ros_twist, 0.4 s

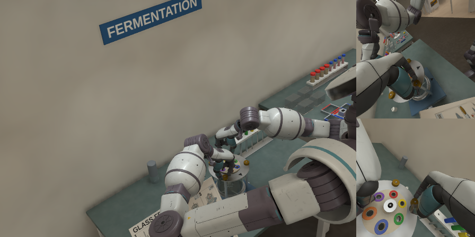R 675 -17 211, 2 0 -100, 95 30 1, 12, tips 23 36 153, 23 81 154, 9 56 78. L 560 101 214, 0 0 -100, 7 100 0, 11, tips 20 -36 153, 23 -81 155, 9 -54 82. Base. Camera -386 929 1378, 70 -46 -55, -61 -78 -12

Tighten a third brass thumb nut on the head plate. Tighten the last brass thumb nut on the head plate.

right_twist: {linear: {x: 0.002, y: 0.001, z: -0.001}, angular: {x: 0.00, y: 0.01, z: 1.42}}
right_gripper: {position: 0.014}
right_thumb: {thumb_x: 0.000, thumb_y: -0.003, thumb_z: 0.000}
right_index: {index_x: 0.000, index_y: 0.003, index_z: 0.001}
right_middle: {middle_x: 0.000, middle_y: 0.000, middle_z: 0.000}
left_twist: {linear: {x: -0.001, y: 0.004, z: 0.000}, angular: {x: -0.01, y: 0.00, z: 1.42}}
left_gripper: {position: 0.014}
left_thumb: {thumb_x: 0.001, thumb_y: 0.006, thumb_z: 0.001}
left_index: {index_x: 0.000, index_y: -0.008, index_z: 0.000}
left_middle: {middle_x: 0.000, middle_y: 0.000, middle_z: 0.003}
cmd_vel: {linear: {x: 0.000, y: 0.000}, angular: {z: 0.000}}
